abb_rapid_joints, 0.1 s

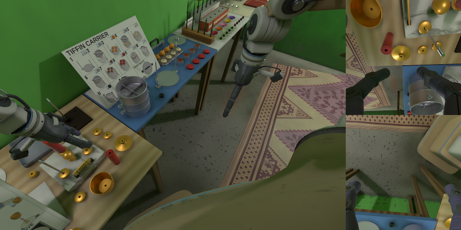R joints 133 62 -129 127 -78 14 30, 300 -387 229, 0 1 -100, -49 87 1, 126, tips 0 -74 146, 0 74 147. L joints 110 22 -115 106 -50 4 21, 414 100 196, 15 -29 -94, 90 44 1, 41, tips 0 29 146, 0 -28 147. Torso joints 513. Base. Camera 85 -37 623, 52 -28 -81, -48 -88 0
T_ROB_R: MoveAbsJ [132.9,62.0,-129.1,126.7,-78.0,14.3,30.1], vmax, fine, tool0;
T_ROB_R: g_MoveTo 126.1;
T_ROB_R: Set_thumb [0.0,-74.4,146.1];
T_ROB_R: Set_index [0.0,73.7,146.7];
T_ROB_L: MoveAbsJ [109.6,22.1,-115.5,106.2,-49.7,4.5,21.2], vmax, fine, tool0;
T_ROB_L: g_MoveTo 40.5;
T_ROB_L: Set_thumb [0.0,28.8,146.5];
T_ROB_L: Set_index [0.0,-28.4,146.6];
Set_torso [512.7];
Set_base [0.0,0.0,0.0];

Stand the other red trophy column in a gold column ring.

T_ROB_R: Set_index [0.0,73.6,146.8];
T_ROB_L: MoveAbsJ [105.8,14.0,-115.0,104.6,-51.7,1.1,28.3], vmax, fine, tool0;
T_ROB_L: g_MoveTo 40.7;
T_ROB_L: Set_index [0.0,-29.2,146.6];
Set_base [0.0,-0.3,0.0];
